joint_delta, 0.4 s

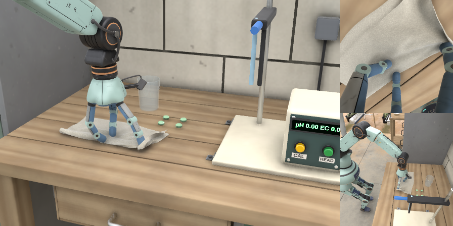R joints 16 37 78 0 56 150, 549 -168 16, 0 -4 -100, -97 -24 1, 74, tips 0 -20 146, 83 48 139, -17 10 146. Torso joints 232. Camera -298 -609 463, 88 30 -38, 32 -95 0

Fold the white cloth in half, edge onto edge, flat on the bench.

R500503500500497500498t500500500i496497503m500500500
